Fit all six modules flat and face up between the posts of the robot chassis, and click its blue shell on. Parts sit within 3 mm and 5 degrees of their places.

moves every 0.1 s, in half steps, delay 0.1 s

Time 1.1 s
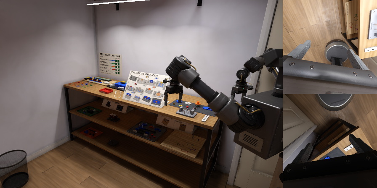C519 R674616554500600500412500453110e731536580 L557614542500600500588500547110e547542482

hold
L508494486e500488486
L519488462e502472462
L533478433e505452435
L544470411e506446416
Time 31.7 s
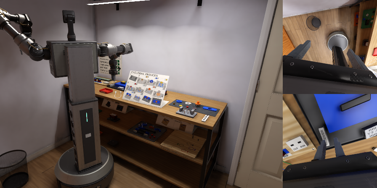C519 R419640782500600500573500432024e464541754 L253551666500600500583500556110e236474605

R491504506500496500500
hold
R500500500
hold
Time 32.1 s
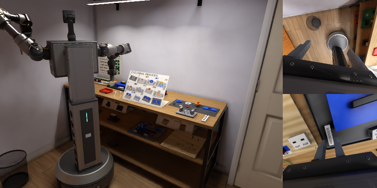C519 R416641784500600500576500435024e461542757 L253551666500600500583500556110e236474605

hold
hold
R502500497
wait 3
R500524503
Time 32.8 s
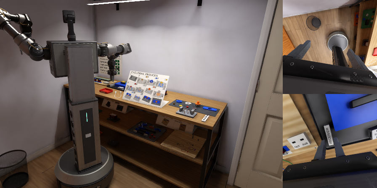C519 R417641784500600500576500435024e461542756 L253551666500600500583500556110e235474605

R501548506500502500500
R502556504
R500548503
R500530500
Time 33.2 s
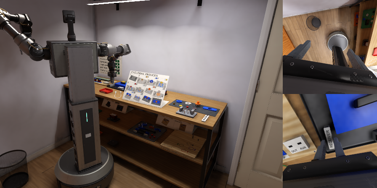C519 R417648785500600500575500434024e459545757 L253551666500600500583500556110e235474605

hold
R501502498
hold
R500502500500500500484
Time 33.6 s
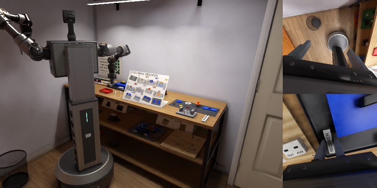C519 R417652785500600500575500434024e458547758 L253551666500600500583500556110e235474605

R500500500
hold
hold
hold
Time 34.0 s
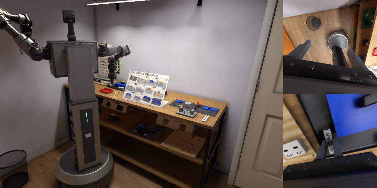C519 R417653785500600500575500434017e458547758 L253551666500600500583500556110e235474605

hold
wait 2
R500474500
R501446498
R510428493500504500500
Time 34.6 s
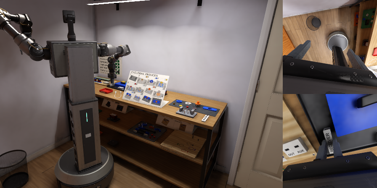C519 R417650785500600500575500434017e459546758 L253551666500600500583500556110e236474605

R527428483500510500500
R558444463500522500500
R590464446500534500500
R613484431498542499500
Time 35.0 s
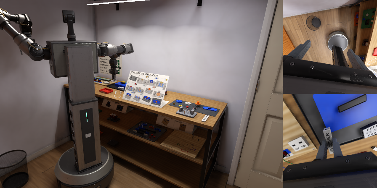C519 R424637780500600501568500427017e468542752 L252551666500600500583500556110e236474605

R623494423497546500500
R625498422499548502500
R625500422500548500500
R622500425500546500500
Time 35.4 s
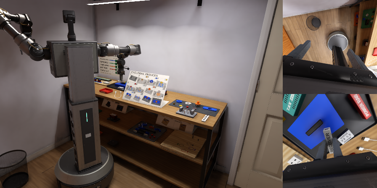C519 R448636766499600500542500409017e488542732 L253551666500600500583500556110e235474605

R623500423498548499500
R626500423498548499500
R626500423500548500500
R626500423500548500500
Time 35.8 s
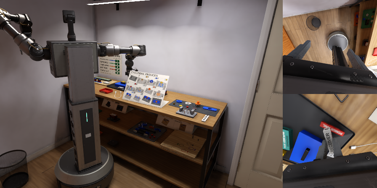C519 R473636751500600500512500401017e501541708 L253551666500600500583500556110e235474605

R626500423501548498500
R626500423500546497500
R626500423498546499500
R625502425500546500500
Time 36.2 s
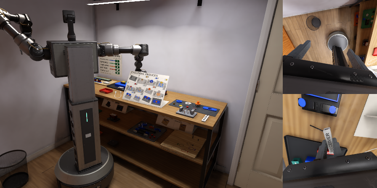C519 R498636736500600500479500402017e506538686 L253551666500600500583500556110e235474605

R621506427500546500500e502504432
R609516433501542498500
R591526445501536498500
R561536463500524497500
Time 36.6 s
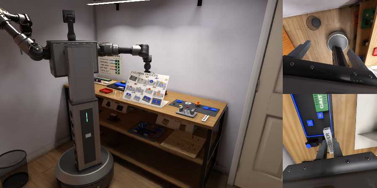C519 R521638723500600500451500413017e506538673 L253551666500600500583500556110e235474605

R534540480498512499500
R512528494
R503512500500502500500
hold
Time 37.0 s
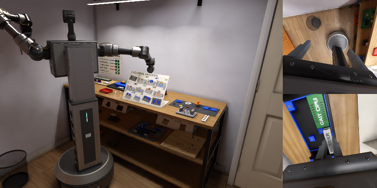C519 R527644719500600500444500417017e506542672 L253551666500600500583500556110e235474605

hold
hold
hold
hold
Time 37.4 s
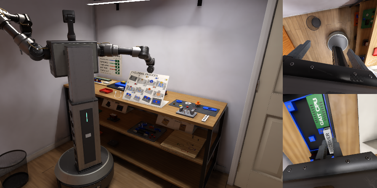C519 R527644719500600500444500417017e506542672 L253551666500600500583500556110e235474605

R499500502
hold
R499498502
hold
R499500502
hold
R501502498
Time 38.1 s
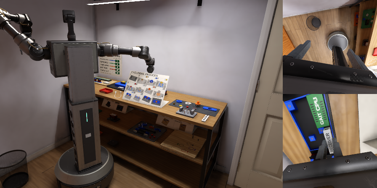C519 R527644720500600500444500417017e506542672 L253551666500600500583500556110e235474605

R501504498
R501506498
R500510500
R500512500
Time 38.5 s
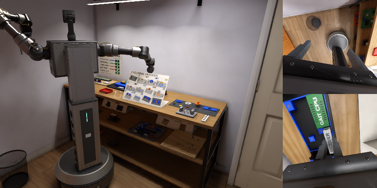C519 R527645719500600500444500417017e506542673 L253551666500600500583500556110e235474605

R500512500
R500510500
R498512499
R500512500
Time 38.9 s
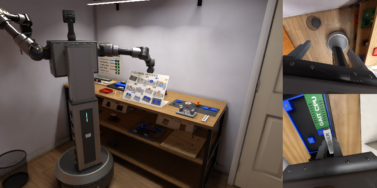C519 R527647719500600500444500417017e506544673 L253551666500600500583500556110e235474605

R500512500
R500512500
R498512499
R500510500
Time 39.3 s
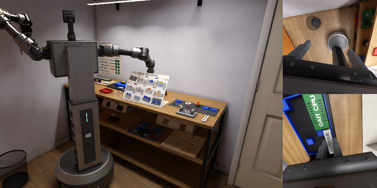C519 R527650719500600500444500417017e506545674 L253551666500600500583500556110e235474605

R500508500
R500504500500500500515
R500502500500500500506
R500500500
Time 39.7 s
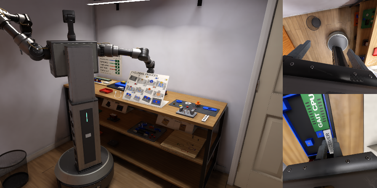C519 R527651719500600500444500417017e506546674 L253551666500600500583500556110e235474605

hold
hold
hold
hold
hold
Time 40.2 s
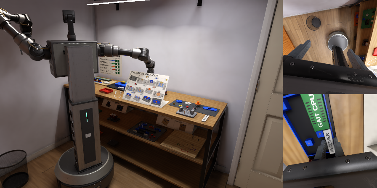C519 R527651719500600500444500417023e506546674 L253551666500600500583500556110e235474605

R499474502
R495450507
R477440528500502500500
R454448554500502500531
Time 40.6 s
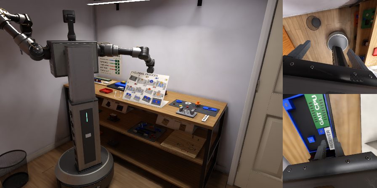C519 R527645720500600500444500417023e506543673 L253551666500600500583500556110e235474605

R431466586500504500500
R417482606500504500500e500508576
R410494620500506500500e493516593
R408498619499506502500e486518603
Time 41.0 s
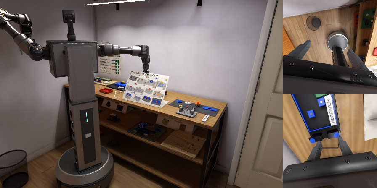C519 R513639737500600500442500419054e506541682 L253551666500600500583500556110e235474605

R406498617499506502500e479512613
R406498617500504500500e471508617
R408500616500504500500e462506618
R408498616500506500500e453502624
